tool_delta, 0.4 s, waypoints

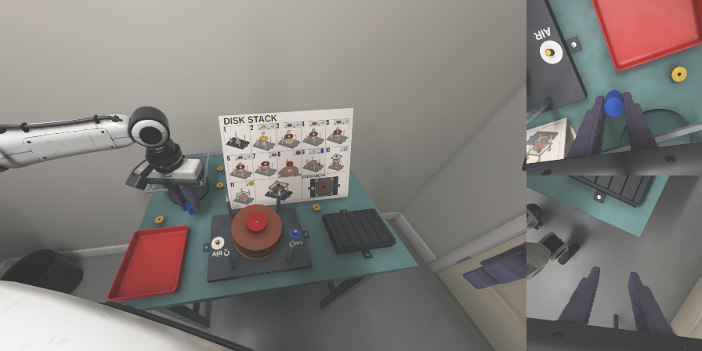R 386 333 97, 0 100 0, 92 0 38, 42. L -214 429 303, 0 100 0, -100 0 6, 26. Base. Head 15 45. Camera 1365, 0 71 71, 100 0 0

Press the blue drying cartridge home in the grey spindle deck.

R500500500 L514390389499501528474 B500500500
